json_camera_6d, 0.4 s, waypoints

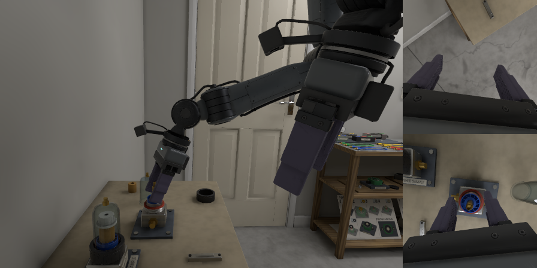R -116 144 587, -39 92 3, -37 -19 91, 50. L 125 41 292, -24 91 33, 61 -12 78, 94. Base. Camera 344, 4 -98 -19
{"right": {"position": [-0.116, 0.144, 0.587], "rotation": [-0.844, -0.342, -0.413, -0.368, -0.190, 0.910], "gripper": 0.050}, "left": {"position": [0.125, 0.041, 0.292], "rotation": [-0.755, -0.386, 0.530, 0.612, -0.124, 0.781], "gripper": 0.094}, "base": [0.000, 0.000, 0.000]}

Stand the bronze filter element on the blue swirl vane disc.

{"right": {"position": [-0.121, 0.093, 0.590], "rotation": [-0.849, -0.339, -0.404, -0.362, -0.184, 0.914], "gripper": 0.050}, "left": {"position": [0.125, 0.041, 0.292], "rotation": [-0.754, -0.387, 0.531, 0.613, -0.123, 0.781], "gripper": 0.094}, "base": [0.000, 0.000, 0.000]}
